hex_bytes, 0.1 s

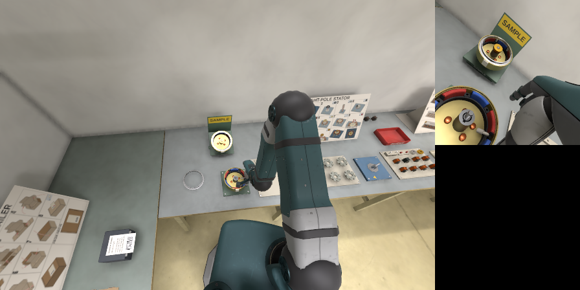R 147 845 410, -5 99 9, -3 -9 100, 72, tips 15 -12 123, 15 106 124, 7 44 74. Base. Head 14 55. Camera 1758, 0 82 57, 100 0 0

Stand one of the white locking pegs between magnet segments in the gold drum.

8057FF80E8107F77EE5A980184E80C8007B580C800800800800800800800800
